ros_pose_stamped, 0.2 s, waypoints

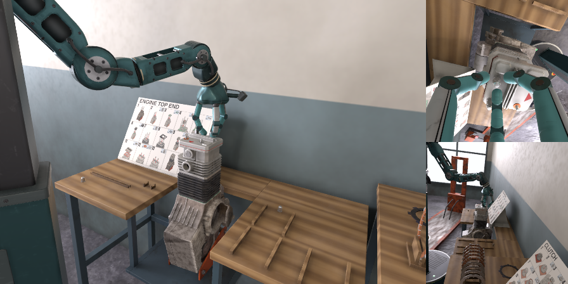R 147 -544 244, 0 -1 -100, -29 96 0, 27, tips 0 -23 152, 18 11 152, -19 11 152. Base. Camera -575 -157 485, 83 -46 -32, -47 -88 4
pose: {position: {x: 0.1466, y: -0.5442, z: 0.2439}, orientation: {x: 0.148, y: -0.989, z: 0.003, w: 0.001}}
gripper: {position: 0.0269}
thumb: {thumb_x: 0.0000, thumb_y: -0.0226, thumb_z: 0.1521}
index: {index_x: 0.0182, index_y: 0.0105, index_z: 0.1519}
middle: {middle_x: -0.0188, middle_y: 0.0108, middle_z: 0.1524}
base: {forward: 0.0000, left: 0.0000, turn_left: 0.000}

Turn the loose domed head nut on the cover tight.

pose: {position: {x: 0.1462, y: -0.5431, z: 0.2487}, orientation: {x: 0.148, y: -0.989, z: 0.002, w: 0.001}}
gripper: {position: 0.0285}
thumb: {thumb_x: 0.0000, thumb_y: -0.0236, thumb_z: 0.1521}
index: {index_x: 0.0199, index_y: 0.0115, index_z: 0.1522}
middle: {middle_x: -0.0193, middle_y: 0.0111, middle_z: 0.1524}
